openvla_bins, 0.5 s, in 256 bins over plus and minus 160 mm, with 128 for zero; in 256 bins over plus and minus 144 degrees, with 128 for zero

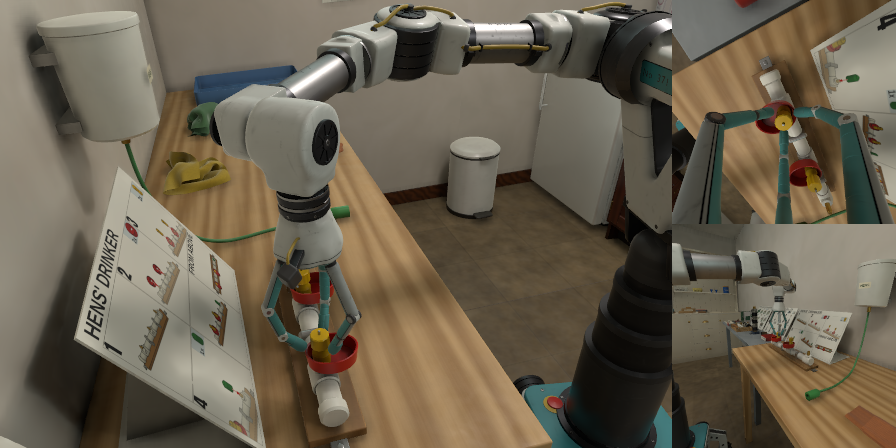R -23 156 658, 6 85 52, -76 -30 58, 35, tips 0 -24 199, 20 12 200, -20 12 200. Base. Camera 587, -6 -85 -53

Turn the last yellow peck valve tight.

128 128 129 126 100 111 14 128 134 127 122 124 127 135 124 127 128 128 128
